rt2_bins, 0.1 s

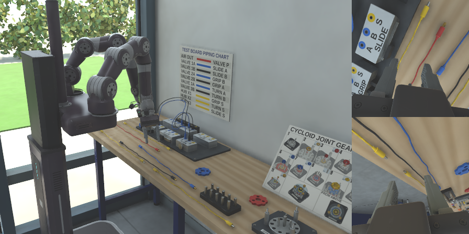R 324 -177 856, -13 -49 -86, 91 -40 8, 50. L 435 9 855, 26 -18 -95, -94 -26 -21, 44. Base. Camera -546 -1552 1517, 56 76 -31, 81 -59 1

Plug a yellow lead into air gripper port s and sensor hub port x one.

0 121 132 125 117 135 138 120 122 142 128 137 131 129 126 128 128 128
